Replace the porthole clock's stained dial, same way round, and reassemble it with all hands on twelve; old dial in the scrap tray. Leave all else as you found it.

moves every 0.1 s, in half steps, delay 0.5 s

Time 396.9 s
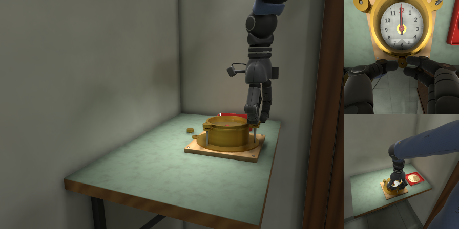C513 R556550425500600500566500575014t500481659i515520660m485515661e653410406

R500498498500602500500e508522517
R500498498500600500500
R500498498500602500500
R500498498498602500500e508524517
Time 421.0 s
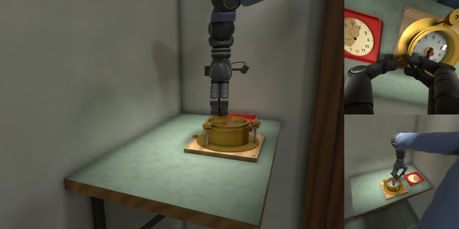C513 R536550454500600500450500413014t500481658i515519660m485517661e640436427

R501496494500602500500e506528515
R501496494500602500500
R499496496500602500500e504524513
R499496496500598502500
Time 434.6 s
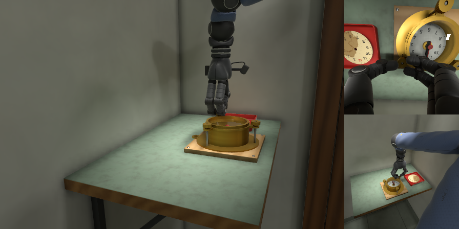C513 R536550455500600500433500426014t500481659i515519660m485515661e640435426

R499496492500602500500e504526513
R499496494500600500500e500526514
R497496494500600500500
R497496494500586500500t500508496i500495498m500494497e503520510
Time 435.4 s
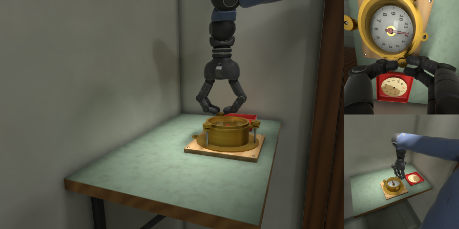C513 R537550454500600500414500552014t500481659i515520660m485516661e643446432

R500492498t500494500i500506500m500508499e497480490
R500484498i500502500e498476488
R500482498t500498500m500504499e498476486
R498484498e498478488
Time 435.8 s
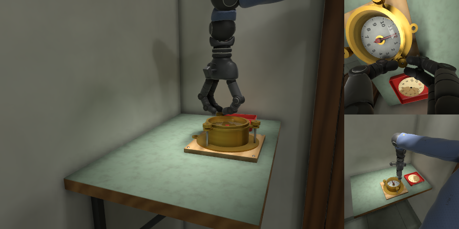C513 R536550453500600500434500575016t500480659i515520660m485517662e642444431

R498490498i500499500m500499500
Rm500499500
hold
hold
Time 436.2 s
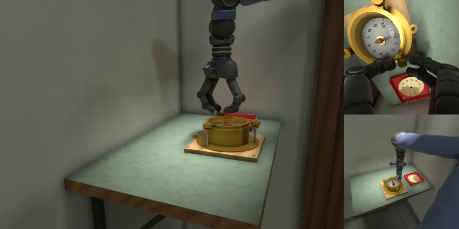C513 R537549453500600500434500575027t500475659i515525660m485524661e641438428

hold
R501468494500502500500t500494500i500507500m500507500e499466480
R502438488t500488503i500515506m500515506e501440464
R506416469t500485512i500518516m500518516e511440461
R512416451t500476517i500524516m500524516e522454467
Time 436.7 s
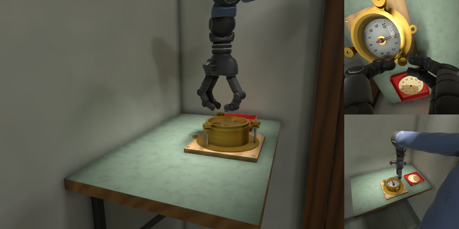C513 R536547453500600500434500575027t500475659i515524660m485524660e641436427

R518418440t500475512i500526510m500526510e526442455
R518422434t500473505i500528503m500525503e525432445
R516430434t500473501i500528501m500526501e524444451
R516440439t500472500i500524500m500528500e525464465
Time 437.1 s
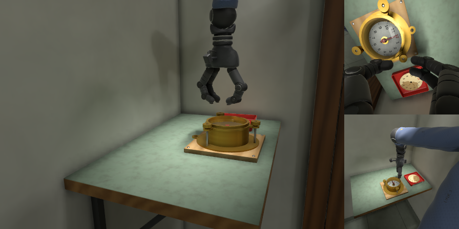C513 R537537451500600500435500576051t500464664i515537668m485537668e642426421

R511456457t500478500i500519500m500517501
R505472474m500511499
R502488488
R499494494
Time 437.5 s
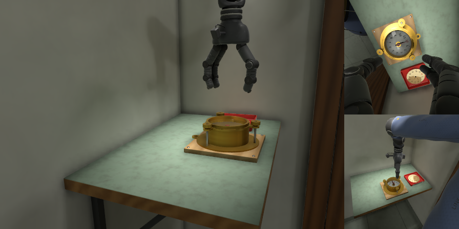C513 R541520436500600501435499576127t500425677i515576679m485574679e648414410

hold
Rm500501500
hold
hold
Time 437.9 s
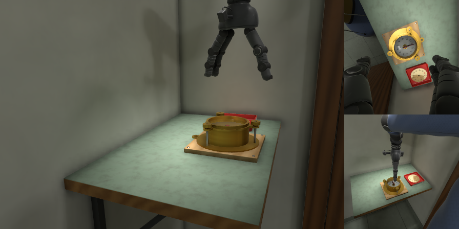C513 R543515432500600500435500576152t500408677i515591678m485589678e651410406

hold
hold
hold
hold
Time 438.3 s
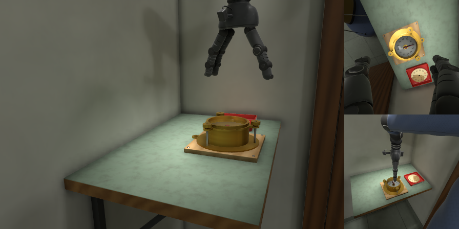C513 R543515432500600500435500576152t500408677i515591678m485591678e651410406

hold
hold
hold
hold
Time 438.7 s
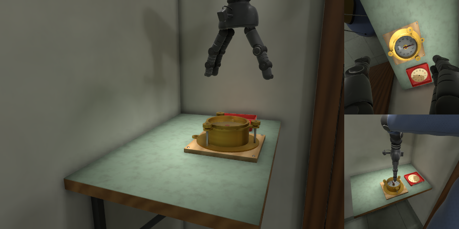C513 R543515432500600500435500576152t500408677i515591678m485591678e650410406

done
